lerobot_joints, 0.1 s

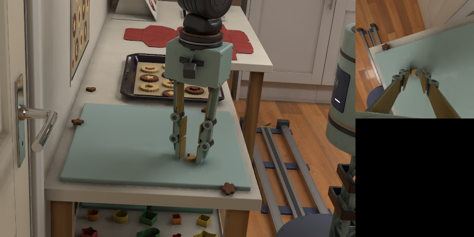R joints -40 48 109 0 23 -25, 594 473 838, 0 0 -100, 91 -42 0, 37. Torso joints 160. Camera 685 1638 1399, -4 -92 -39, -100 2 7
{"j1.pos": -40.0, "j2.pos": 47.8, "j3.pos": 109.2, "j4.pos": 0.0, "j5.pos": 23.3, "j6.pos": -25.2, "grip.pos": 21, "t1.pos": 160.2}

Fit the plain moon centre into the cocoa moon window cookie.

{"j1.pos": -40.0, "j2.pos": 47.7, "j3.pos": 109.2, "j4.pos": 0.0, "j5.pos": 23.3, "j6.pos": -25.2, "grip.pos": 12, "t1.pos": 160.2}
